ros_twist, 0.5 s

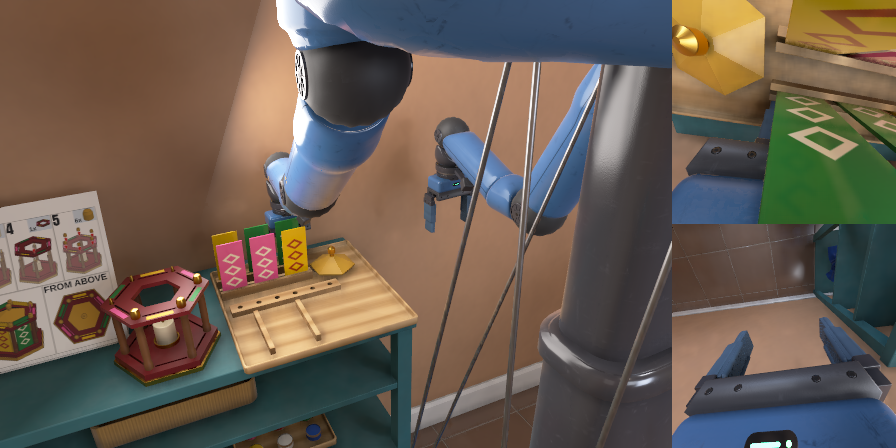R 554 -263 860, 0 0 -100, 0 100 0, 94. L 648 116 819, -6 0 -100, 5 100 0, 15. Base. Camera -410 458 1450, 82 -36 -44, -42 -91 -5

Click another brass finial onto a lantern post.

right_twist: {linear: {x: -0.001, y: -0.001, z: 0.041}, angular: {x: 0.00, y: 0.00, z: 0.00}}
right_gripper: {position: 0.094}
left_twist: {linear: {x: -0.001, y: 0.000, z: 0.041}, angular: {x: 0.00, y: 0.00, z: 0.00}}
left_gripper: {position: 0.000}
cmd_vel: {linear: {x: 0.000, y: 0.000}, angular: {z: 0.000}}
